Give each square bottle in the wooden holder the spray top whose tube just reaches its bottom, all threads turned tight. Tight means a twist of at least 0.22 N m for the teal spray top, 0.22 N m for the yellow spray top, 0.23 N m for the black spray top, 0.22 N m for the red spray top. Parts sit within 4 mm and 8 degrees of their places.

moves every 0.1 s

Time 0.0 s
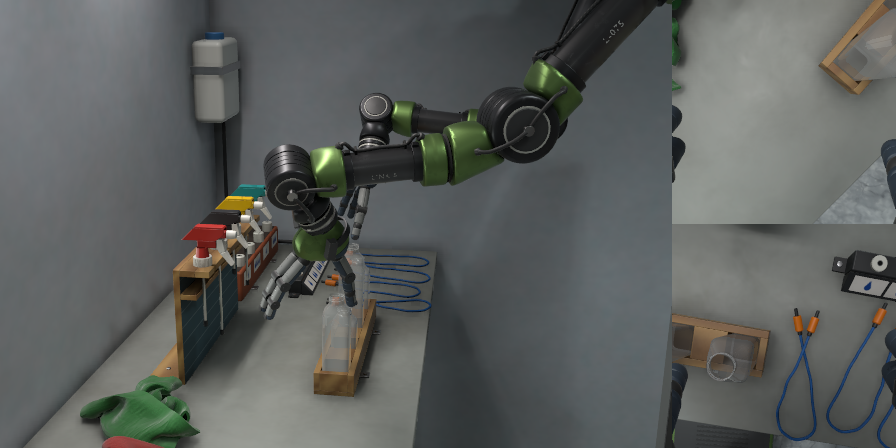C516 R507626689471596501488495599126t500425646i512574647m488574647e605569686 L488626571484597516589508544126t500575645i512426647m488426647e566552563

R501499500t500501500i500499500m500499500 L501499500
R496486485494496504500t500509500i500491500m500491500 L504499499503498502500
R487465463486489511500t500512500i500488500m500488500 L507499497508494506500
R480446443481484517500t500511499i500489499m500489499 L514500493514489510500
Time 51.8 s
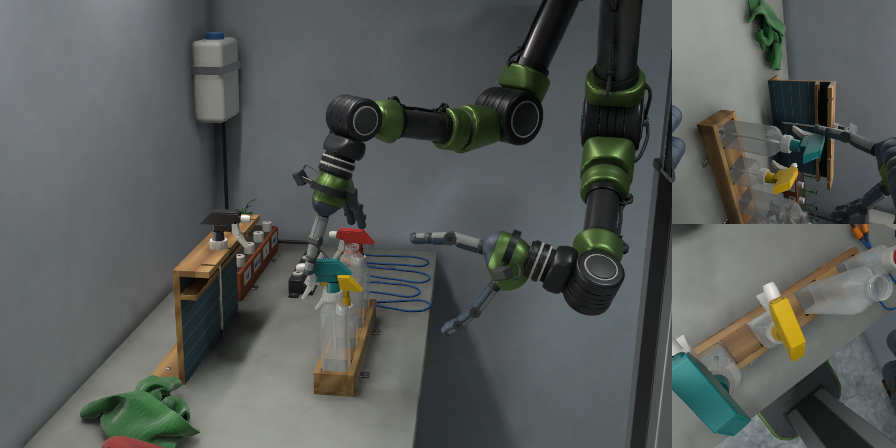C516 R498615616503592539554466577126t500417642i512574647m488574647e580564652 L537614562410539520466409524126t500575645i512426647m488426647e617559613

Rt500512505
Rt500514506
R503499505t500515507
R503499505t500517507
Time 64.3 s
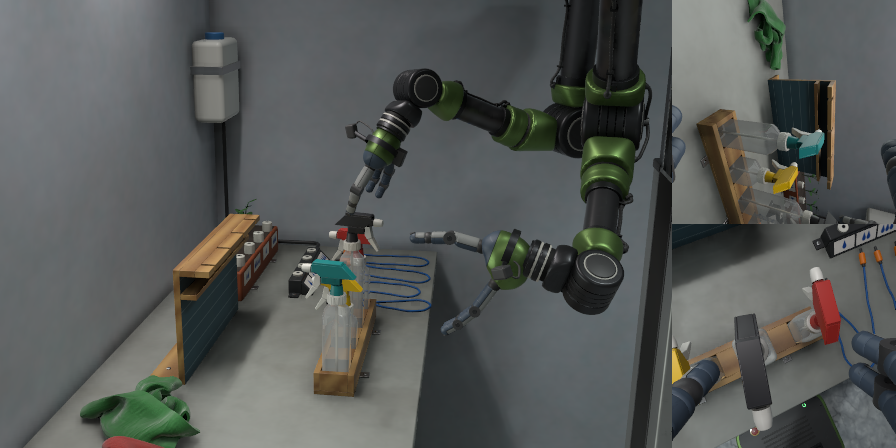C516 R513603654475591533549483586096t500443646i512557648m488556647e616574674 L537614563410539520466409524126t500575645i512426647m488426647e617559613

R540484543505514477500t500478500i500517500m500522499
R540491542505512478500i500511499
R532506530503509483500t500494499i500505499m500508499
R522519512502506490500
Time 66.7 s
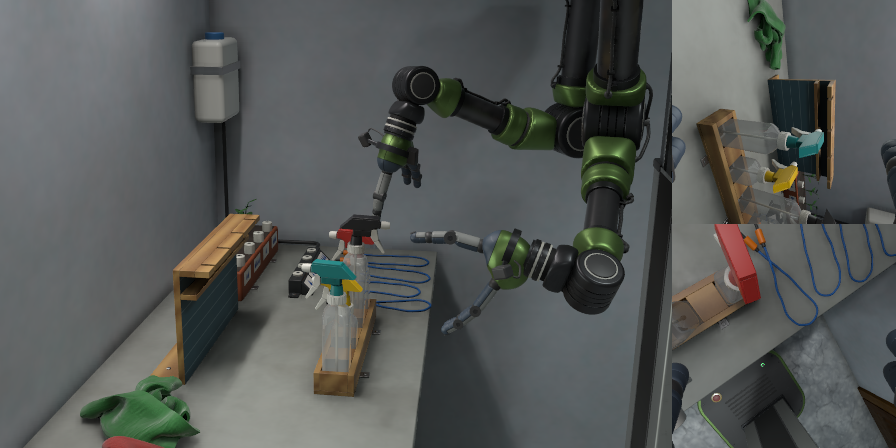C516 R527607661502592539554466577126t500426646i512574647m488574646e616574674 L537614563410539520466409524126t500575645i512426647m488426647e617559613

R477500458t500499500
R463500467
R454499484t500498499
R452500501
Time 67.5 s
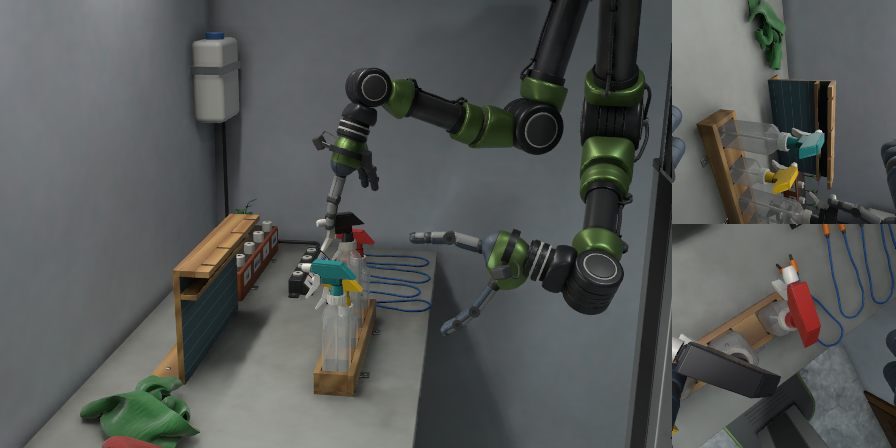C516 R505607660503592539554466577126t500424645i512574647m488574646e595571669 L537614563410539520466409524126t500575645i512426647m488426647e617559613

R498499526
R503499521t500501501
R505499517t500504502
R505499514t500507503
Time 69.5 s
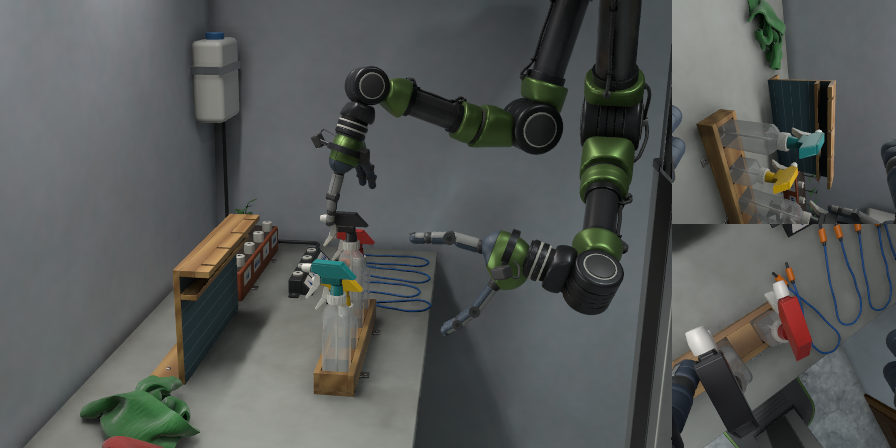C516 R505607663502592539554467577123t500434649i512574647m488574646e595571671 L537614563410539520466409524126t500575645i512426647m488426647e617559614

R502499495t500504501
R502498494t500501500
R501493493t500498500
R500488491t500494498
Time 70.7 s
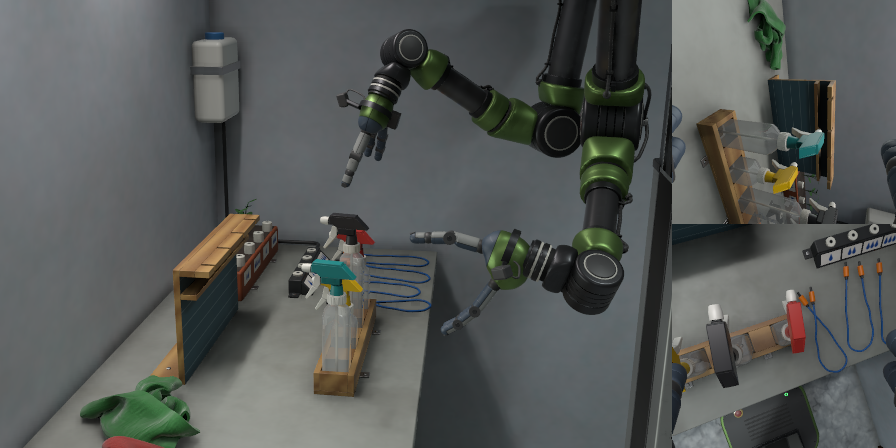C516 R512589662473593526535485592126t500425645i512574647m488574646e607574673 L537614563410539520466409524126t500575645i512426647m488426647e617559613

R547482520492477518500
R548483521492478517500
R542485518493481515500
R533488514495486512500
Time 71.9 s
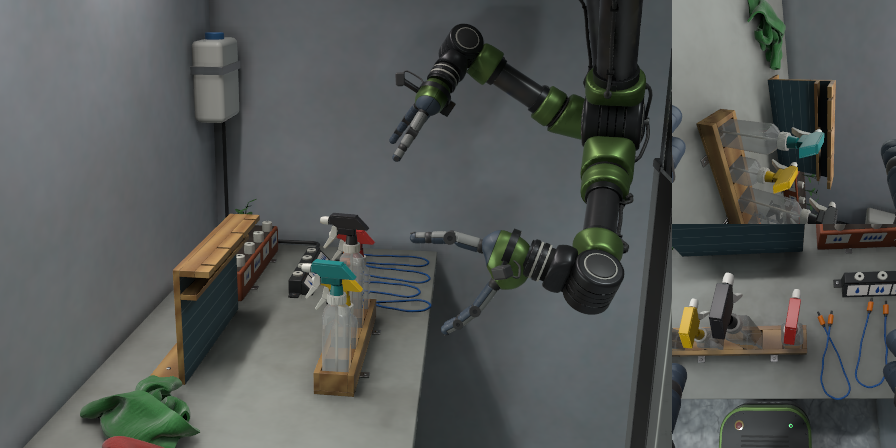C516 R530582670447585504508500600126t500425645i512574647m488574646e637572671 L537614563410539520466409524126t500575645i512426647m488426647e617559613

hold
hold
hold
hold
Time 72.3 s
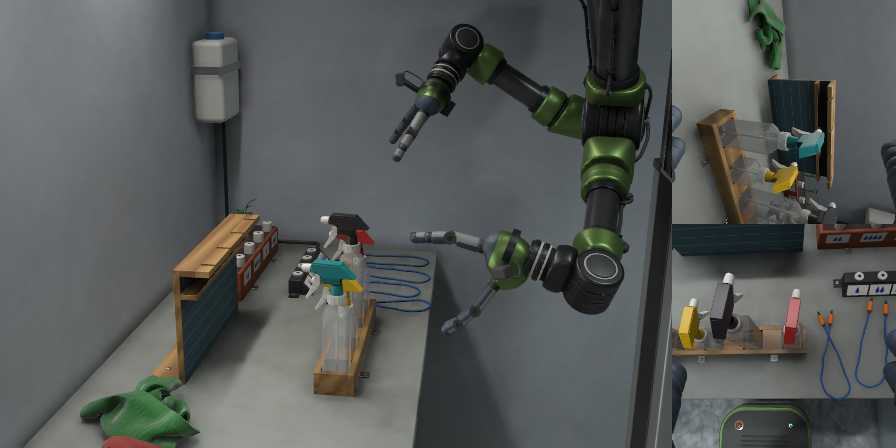C516 R530582670447585504508500600126t500425645i512574647m488574646e637572671 L537614563410539520466409524126t500575645i512426647m488426647e617559613

hold
hold
hold
hold
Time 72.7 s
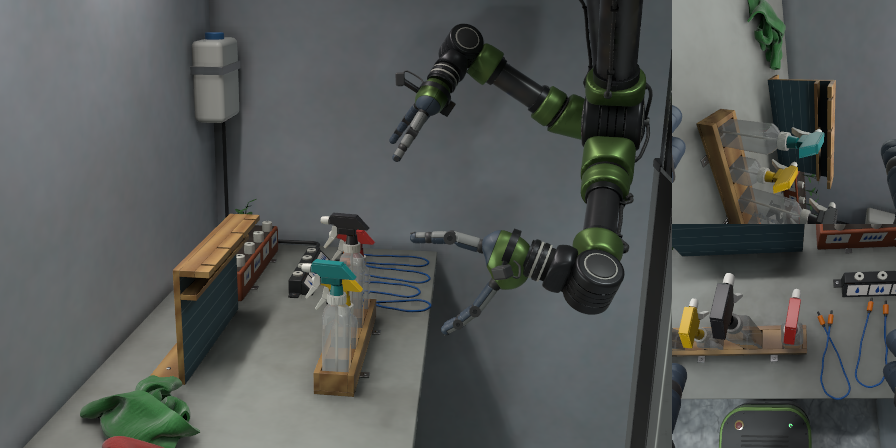C516 R530582670447585504508500600126t500425645i512574647m488574646e637572671 L537614563410539520466409524126t500575645i512426647m488426647e617559613

done
